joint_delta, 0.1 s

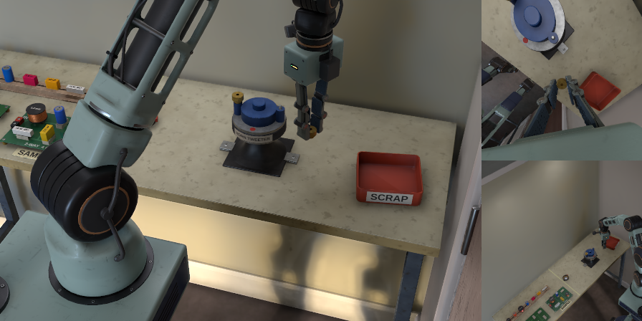R joints 34 36 16 96 -13 50 -71, 509 -198 144, -1 0 -100, 85 -53 0, 23. Torso joints 377. Base. Camera -527 -402 944, 72 24 -64, 30 -95 -2

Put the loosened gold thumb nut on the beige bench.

R459517435509542465707493
